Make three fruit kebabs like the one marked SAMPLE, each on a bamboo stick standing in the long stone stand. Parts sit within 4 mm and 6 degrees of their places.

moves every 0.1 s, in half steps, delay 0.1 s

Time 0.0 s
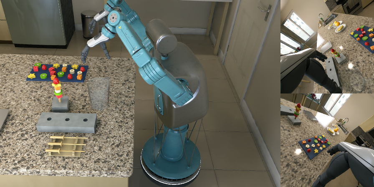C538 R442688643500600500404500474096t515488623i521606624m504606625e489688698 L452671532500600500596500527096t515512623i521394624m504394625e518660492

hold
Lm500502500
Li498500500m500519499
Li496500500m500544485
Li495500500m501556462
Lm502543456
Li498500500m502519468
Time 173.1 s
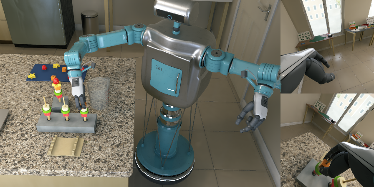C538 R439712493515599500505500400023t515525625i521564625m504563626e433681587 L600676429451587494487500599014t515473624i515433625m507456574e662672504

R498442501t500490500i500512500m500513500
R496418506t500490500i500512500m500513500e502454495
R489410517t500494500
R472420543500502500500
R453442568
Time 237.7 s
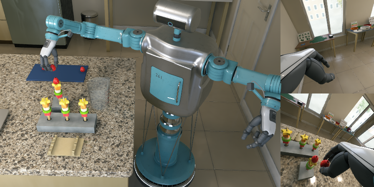C538 R394690534513599493450500413023t515526624i521564625m504565625e428676616 L600676410451587493486500599014t515473624i515433625m507456574e662672485

R494494391t500507499i499496499
R496500390
R496506390i499495499m500497499
R495518399
R494532414
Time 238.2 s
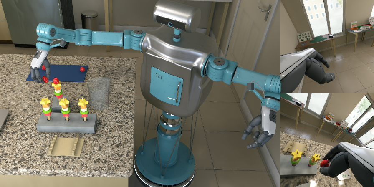C538 R393688506513599493450501413022t515526625i521563626m504564626e426674587 L600676410451587493486500599014t515473624i515433625m507456574e662672485

R496532441
R498524473
R499512492i500497499
R500506500t500505499
R500502500
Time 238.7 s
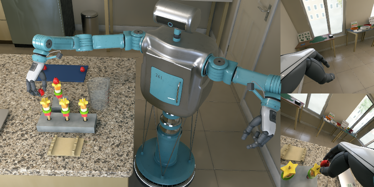C538 R392695493513599493450501413022t515526625i521563626m504564626e428674576 L600676410451587493486500599014t515473624i515433625m507456574e662672485

hold
hold
hold
R509504501
R516508502498500501500
R512512504
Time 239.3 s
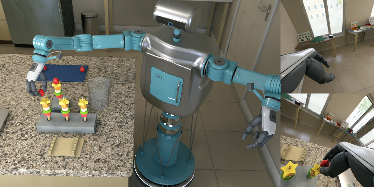C538 R393695493513599493450500413022t515526625i521563626m504564626e428675576 L600676410451587493486500599014t515473624i515433625m507456574e662672485

R505512502
R503514501
R502512499
hold
hold
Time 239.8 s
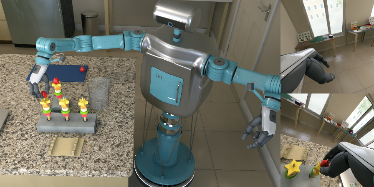C538 R394698493512599492450499413022t515526625i521563626m504564626e427678579 L600676410451587493486500599014t515473624i515433625m507456574e662672485

hold
R500512500
R500522500
R500524500
R500516500e498500507
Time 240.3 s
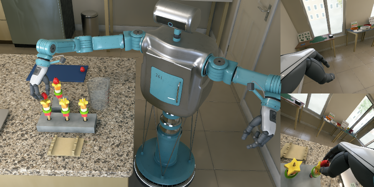C538 R394701493512599492450500413022t515526625i521563626m504564626e427679579 L600676410451587493486500599014t515473624i515433625m507456574e662672485

hold
R498502501
hold
hold
hold
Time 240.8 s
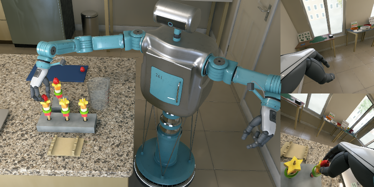C538 R394703493512599492450499413022t515526625i521563626m504564626e427679580 L600676410451587493486500599014t515473624i515433625m507456574e662672485

Rt500503500i500499500m500499500
R500498500t500501500i500499500m500499500
Rt500499500i500501500m500501500
R500492500t500498500i500502500m500502500
R501470502t500498500i500503500m500503500
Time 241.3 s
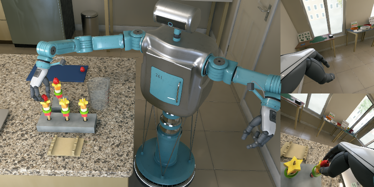C538 R394703493512599492450499413024t515525625i521563626m504564626e427679580 L600676410451587493486500599014t515473624i515433625m507456574e662672485

R498446507t500497500i500503500m500503500
R490438530500504500500t500493500i500510500m500509500
R479444557500510500500t500488499i500514499m500513499
R469462585500516500500t500489499i500514499m500514499
R466480599500518500500t500493500
